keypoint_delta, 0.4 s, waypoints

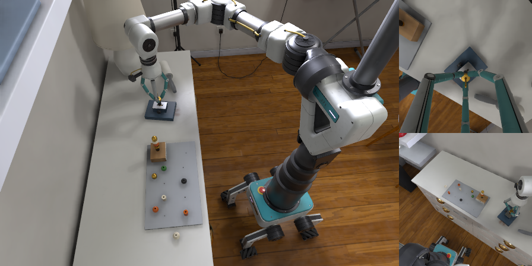R -189 795 716, 0 100 0, -19 0 98, 17, tips 0 -12 198, 10 7 199, -17 10 200. Camera 1689, -1 83 56, 100 1 0

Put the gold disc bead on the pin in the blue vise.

R501507501499499495497499503t500499500i501501500m499500500
